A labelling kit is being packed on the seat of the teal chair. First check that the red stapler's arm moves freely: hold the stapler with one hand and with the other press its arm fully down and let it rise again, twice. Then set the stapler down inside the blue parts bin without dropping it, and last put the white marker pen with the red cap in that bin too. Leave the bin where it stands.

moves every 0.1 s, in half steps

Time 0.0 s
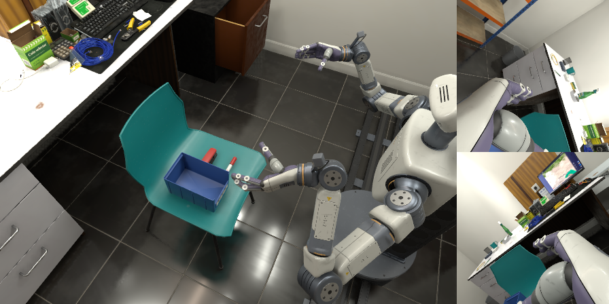C553 R589691511425514435434488574096t515488623i521606624m504606625r487607622l472604602e687757525 L521673375429506570565467568096t515512623i521394624m504394625r487393622l472396602e572727308

hold
B500502506
B500505520
B500510539
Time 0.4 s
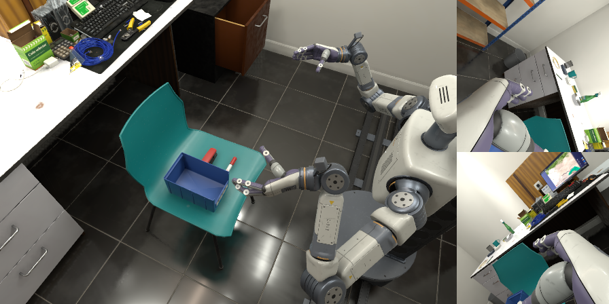C553 R584691507428514432431488571096t515488623i521606624m504606625r487607622l472604602e684757524 L522673368427506568562467571096t515512623i521394624m504394625r487393622l472396602e574727305

B500515554
B501517560
B502517560
B502514551
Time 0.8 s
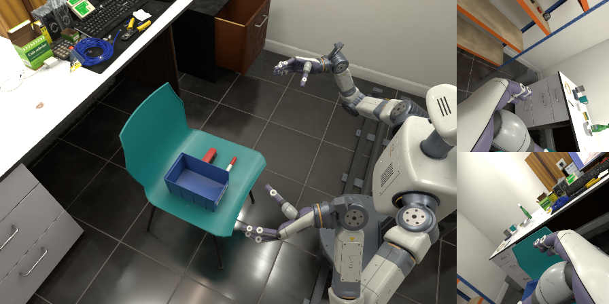C553 R564691483440514421420488558096t515488623i521606624m504606625r487607622l472604602e660757518 L526673335416506554550467580096t515512623i521394624m504394625r487393622l472396602e587727283

B501509535
B500504516
hold
hold
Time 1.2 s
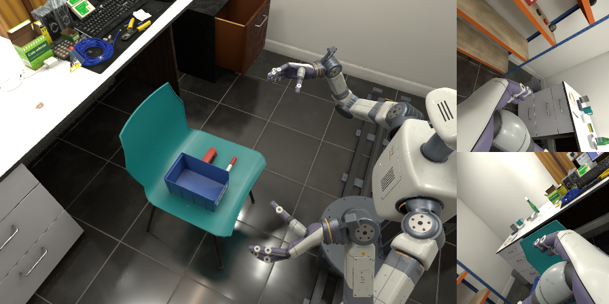C553 R559691476444514418417488555096t515488623i521606624m504606625r487607622l472604602e651757514 L528673327414506551546467582096t515512623i521394624m504394625r487393622l472396602e594727275

hold
hold
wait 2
R500504500 L500504500
R500512500e500512500 L500512500e500512500
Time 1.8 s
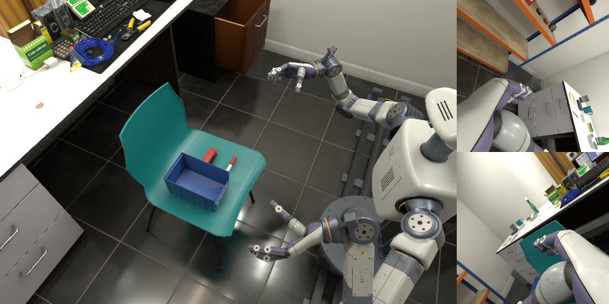C553 R559691476444514418417488555096t515488623i521606624m504606625r487607622l472604602e652757514 L528673327414506551546467582096t515512623i521394624m504394625r487393622l472396602e594727275

R500524500e498524500 L500524500e498524500
R500538500e498538500 L500538500e498538500
R500548500e502546500 L500548500e502546500
R500558500e508554495 L500558500e508554497
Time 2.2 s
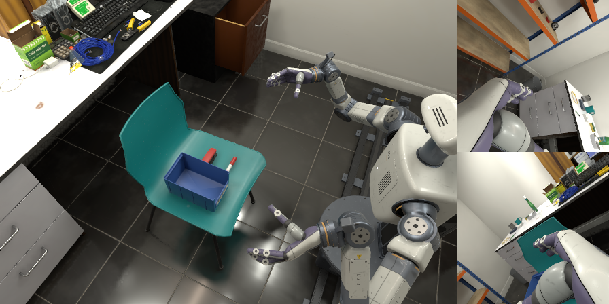C553 R559698476444514418417489555096t515488623i521606624m504606625r487607622l472604602e652764514 L528680327414506551546467582096t515512623i521394624m504394625r487393622l472396602e594734275

R500552500e506550496 L500554500e506550498
R500542500e500542500 L500544500e502542500
R500540500e498540502 L500540500e498540500
R500542500e498542502 L500540500e498542500
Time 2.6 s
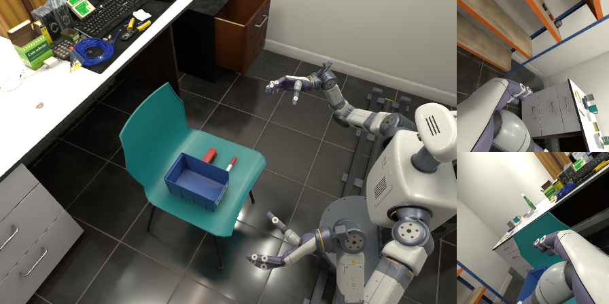C553 R559708476444514418417488555096t515488623i521606624m504606625r487607622l472604602e652774513 L528690327414506551546467582096t515512623i521394624m504394625r487393622l472396602e595743275

R500544500e500544500 L500544500e498544500
R500544500e500544500 L500544500e500544500
R500544500e500544500 L500544500e500544500
R500546500e500544500 L500544500e500544500
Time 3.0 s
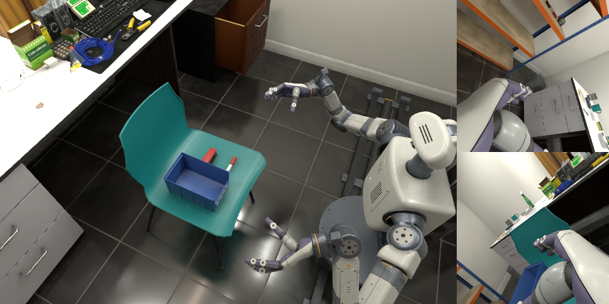C553 R559717476444514418417488555096t515488623i521606624m504606625r487607622l472604602e652783513 L528699327414506551546467582096t515512623i521394624m504394625r487393622l472396602e595752275

R500546500e500546500 L500546500e500546500
R500544500e500544500 L498546500e500546500
R500540500e498542500 L500542500e498542500
R500538500e496540502 L500538500e496540502
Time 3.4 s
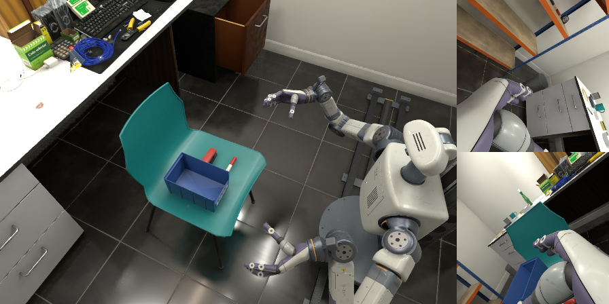C553 R559726476444514418417488555096t515488623i521606624m504606625r487607622l472604602e652792513 L528708327414506551546467582096t515512623i521394624m504394625r487393622l472396602e595761275

R500532500e492536505 L500532500e492536505
R500520500e494524504 L500520500e494524504
R500508500
hold
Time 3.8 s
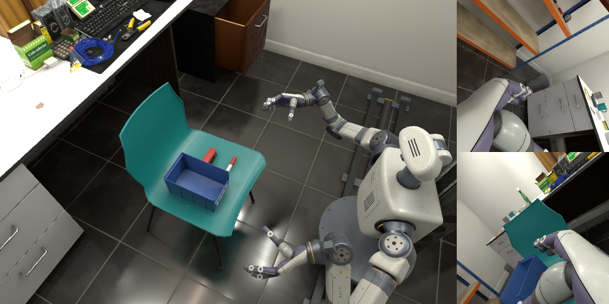C553 R559730476444514418417488555096t515488623i521606624m504606625r487607622l472604602e651797514 L528713327414506551546467582096t515512623i521394624m504394625r487393622l472396602e594767275

hold
hold
hold
E499499
E485490
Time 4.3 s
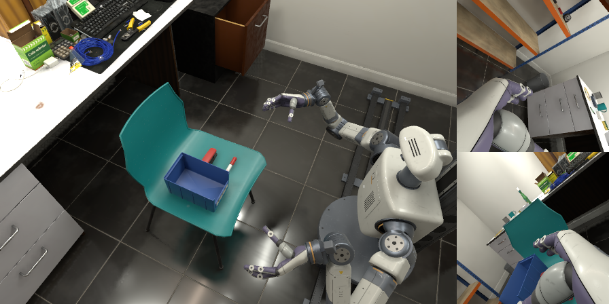C553 R559731476444514418417488555096t515488623i521606624m504606625r487607622l472604602e651797514 L528713327414506551546467582096t515512623i521394624m504394625r487393622l472396602e594766275

E458471
E427450
E406436
E407436
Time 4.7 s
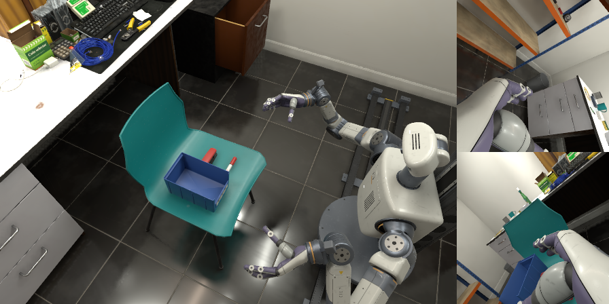C553 R559731476444514418417488555096t515488623i521606624m504606625r487607622l472604602e651797514 L528713327414506551546467582096t515512623i521394624m504394625r487393622l472396602e594766275

E429451
hold
hold
hold
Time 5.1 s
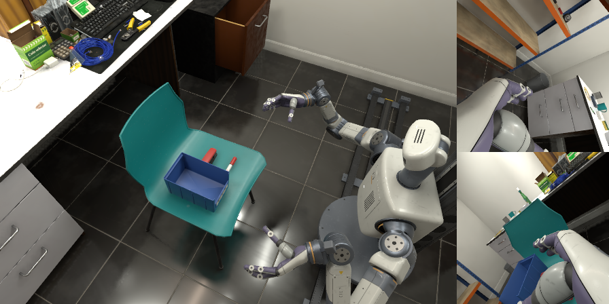C553 R559731476444514418417488555096t515488623i521606624m504606625r487607622l472604602e651797514 L528713327414506551546467582096t515512623i521394624m504394625r487393622l472396602e594766275

hold
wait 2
Rt500501500i500499500m500499500r500499500l500499500 L498502501t500499500i500501500m500501500r500501500l500501500
R496504500502500499500t500512501i500488501m500488500r500488500l500491505 L496506512491502501500t500496501i500505501m500505500r500505500l500503502
R488506500503500498500t500511501i500487501l500492504 L490510525482506502500i500506501
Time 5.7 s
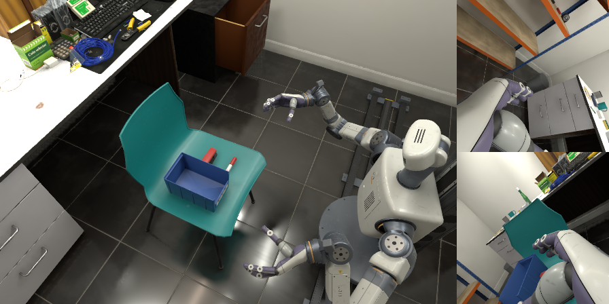C553 R559731476444515418417488555090t515494624i521598625m504600625r488600622l472600605e651797514 L527714328414508551547470583096t515510624i521398625m504397625r488396622l472397603e594767275

R482510502505500497500t500515501i500486501m500488500r500489500 L488514541473510503500t500492501i500508501m500505500r500505500
R478514502505502497500t500506500i500495500l501496502 L484516550467512504500t500493501m500505500r500505500l500502501
R472518504507502496500t500506500i500495500m500495500r500495500l500495502 L483518556463512505500t500494500i500505500m500505500r500505500l500503502
R466520502507502493500t500503500m500495500r500495500 L481520557463512505500t500496500i500504500m500505500r500505500
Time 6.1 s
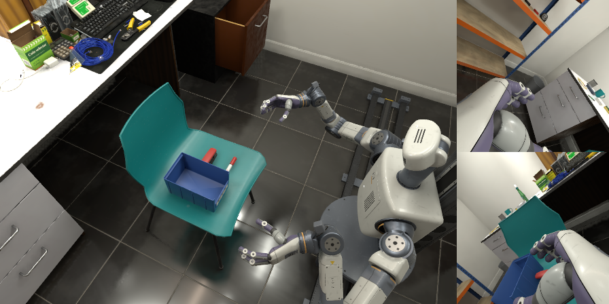C553 R554734477444520420417488555071t515504624i521589626m504591625r488592622l472592608e650796514 L524717339418519555554491584083t515502625i521405626m504403625r488402622l472400605e591766278

R463522502509500492500t500506500i500499500m500499500r500495500 L480520555463512505500t500496500i500504500m500505500r500505500
R462522503510500494500t501517499i500493500m500496499 L481520557463514505500t500495500i500504500m500505500r500505500l501504502
R460524504510502494500t500506500i500497500m500498500r500499500 L481518557463512505500i500504500m500505500r500505500l500505502
R462524503510502494500t500496500i500501500 L483518556463512505500t500496500i500504500m500505500r500505500
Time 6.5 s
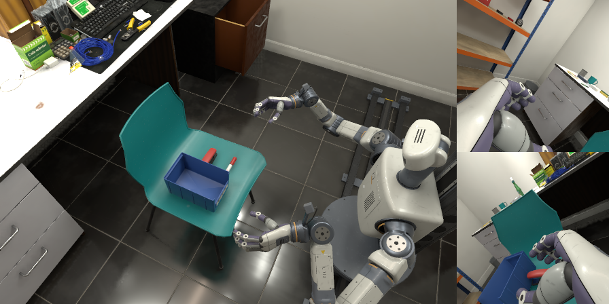C553 R546739477445528422417489555056t516515624i521584626m504587625r488588622l472590609e646793515 L520722350422531555561515578072t515497624i521410626m504409625r488408622l472406608e586766282

R462524503509502492500i500504500 L483518556463512505500t500496500i500504500m500505500r500505500l500504501e479492520
R463524505509502492500 L483520556463514505500t500496500i500504500m500505500r500505500l500509501e481492522
R463522505510502494500 L484520557463514505500t500496500i500504500m500505500r500505500e481492522
R462524503510502494500 L482520558464512506500t500496500i500504500m500505500r500505500l500508501e478494525
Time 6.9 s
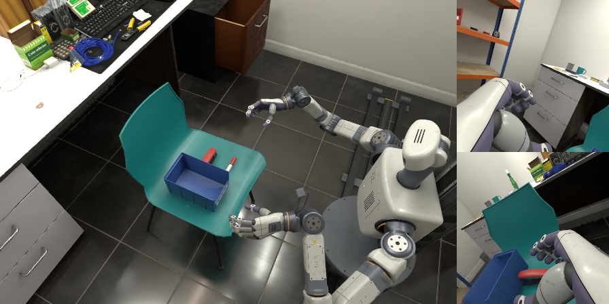C553 R538744478446536424417489555066t515507624i521587626m504587625r488588622l472590609e641791514 L517726362426543552567536565063t515493624i521415626m504415625r488415622l472416609e582765286

R461524501510502494500 L482520558463512505500t500496500i500504500m500505500r500505500l500507500
R462526503510502494500 L482520558463512505500t500496500i500504500m500505500r500505500l500506500
R462524503509502492500 L481518557464512503500t500496500i500505500m500505500r500505500l500505500
R462522503509502492500 L482520558464514503500t500496500i500505500m500505500r500505500l500506500
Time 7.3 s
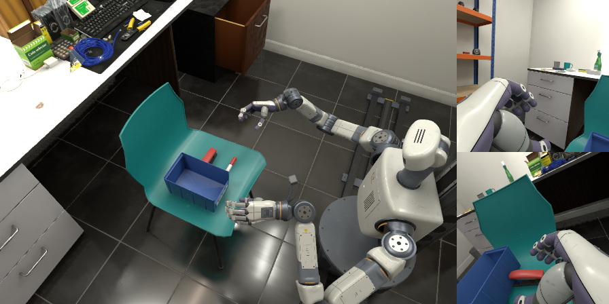C553 R530750479447544428417490555066t515506624i521588626m504587625r488588622l472590609e636789513 L513731373429554545570553547052t515488624i521420626m504421625r488421622l472422609e577763293

R462522503510500494500e471494488 L484520557463514505500t500496500i500505500m500505500r500505500l500506500
R462524503510500494500 L484520557463512505500t500496500i500505500m500505500r500505500l500506500
R462524503510502494500 L482520558463512505500t500495500i500505500m500505500r500505500l500506500
R461524501509502492500 L482520558463512505500t500495500i500506500m500505500r500505500l500505500e479482534
